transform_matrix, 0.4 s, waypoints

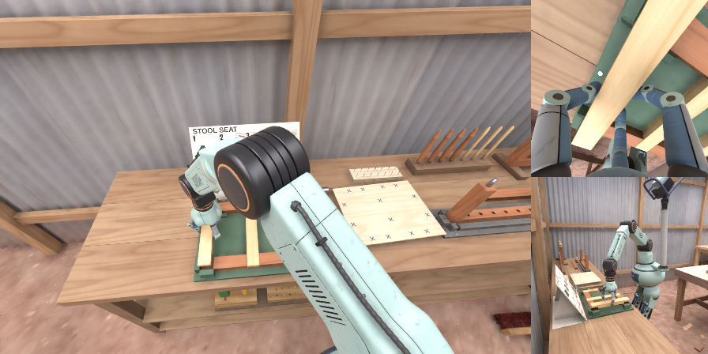R 465 357 845, 0 3 -100, 0 -100 -3, 40, tips 0 -37 147, 20 13 144, -19 13 144. Base. Head -5 48. Camera 48 203 1563, 67 -6 -74, -9 -100 0
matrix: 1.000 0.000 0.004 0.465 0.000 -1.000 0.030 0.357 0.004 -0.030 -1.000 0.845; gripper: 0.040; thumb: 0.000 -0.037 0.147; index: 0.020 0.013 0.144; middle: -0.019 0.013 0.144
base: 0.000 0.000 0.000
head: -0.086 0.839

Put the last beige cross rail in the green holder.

matrix: 1.000 0.000 0.004 0.464 0.000 -1.000 0.030 0.356 0.004 -0.030 -1.000 0.836; gripper: 0.025; thumb: 0.000 -0.009 0.136; index: 0.015 -0.005 0.138; middle: -0.015 -0.005 0.138
